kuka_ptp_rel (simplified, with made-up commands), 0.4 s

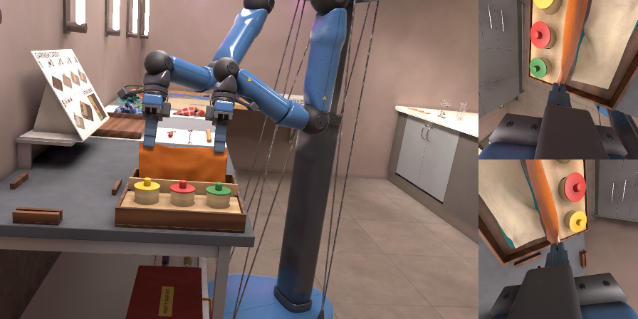R joints -35 36 66 12 -82 -123, 578 188 1016, 16 36 -92, 33 86 40, 2. L joints -9 -7 127 -24 -111 -23, 401 253 1015, 16 36 -92, -32 -86 -40, 2. Torso joints 796. Base. Camera 857 1257 1286, -44 -86 -26, -90 43 10

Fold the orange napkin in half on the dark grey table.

R: PTP_REL {A1 -0.82, A2 3.17, A3 -7.33, A4 0.29, A5 2.49, A6 -0.73}
R: GRIP(3.0)
L: PTP_REL {A1 2.52, A2 0.24, A3 -2.11, A4 0.77, A5 0.94, A6 -0.72}
L: GRIP(3.1)
